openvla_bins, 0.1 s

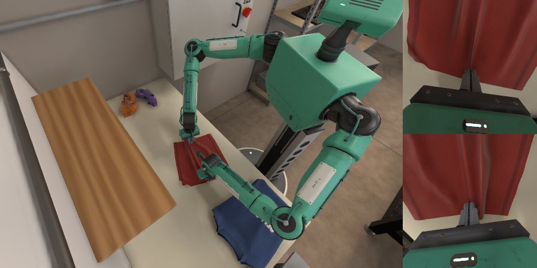R -72 50 1169, -3 62 78, -90 32 -29, 2. L 28 239 1040, -9 51 85, 91 -31 28, 2. Base. Camera 1776, 5 -58 -81

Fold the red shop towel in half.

128 128 128 128 128 128 0 128 128 128 128 128 128 0 128 128 128
